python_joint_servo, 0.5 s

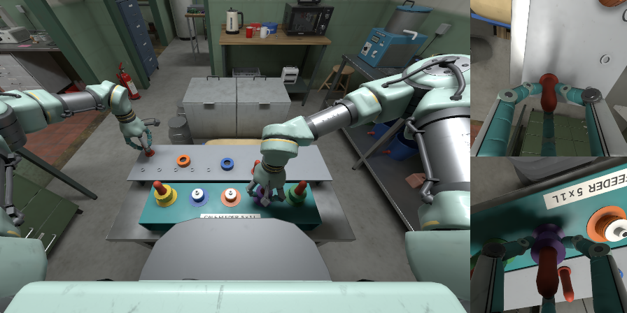R joints 103 27 -116 131 -116 80 -144, 352 -98 134, 0 0 -100, 72 70 0, 48, tips 0 -33 146, 27 16 145, -28 16 146. L joints 99 45 -120 69 -99 84 -141, 577 395 116, -1 0 -100, -73 -69 1, 25, tips 0 20 147, 17 -10 147, -18 -11 147. Torso joints 370. Base. Head 0 50. Camera 104 1 620, 64 0 -77, 0 -100 0
right.servo_j([1.805, 0.463, -2.016, 2.286, -2.032, 1.393, -2.518])
right.gripper.move(0.048)
right.move_thumb(0.000, -0.033, 0.146)
right.move_index(0.027, 0.016, 0.145)
right.move_middle(-0.028, 0.016, 0.146)
left.servo_j([1.724, 0.790, -2.090, 1.212, -1.733, 1.460, -2.459])
left.gripper.move(0.025)
left.move_thumb(0.000, 0.020, 0.147)
left.move_index(0.017, -0.010, 0.147)
left.move_middle(-0.018, -0.011, 0.147)
torso.move(0.370)
base.move(0.000, 0.000, 0.000)
head.move(0.002, 0.873)

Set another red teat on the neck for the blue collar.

right.servo_j([1.687, 0.500, -1.881, 2.286, -2.126, 1.567, -1.561])
right.gripper.move(0.033)
right.move_thumb(0.000, -0.017, 0.141)
right.move_index(0.009, 0.006, 0.138)
right.move_middle(-0.008, 0.005, 0.138)
left.servo_j([1.729, 0.794, -2.087, 1.218, -1.737, 1.464, -2.399])
left.gripper.move(0.004)
left.move_thumb(0.000, 0.008, 0.142)
left.move_index(0.003, -0.002, 0.141)
left.move_middle(-0.004, -0.002, 0.141)
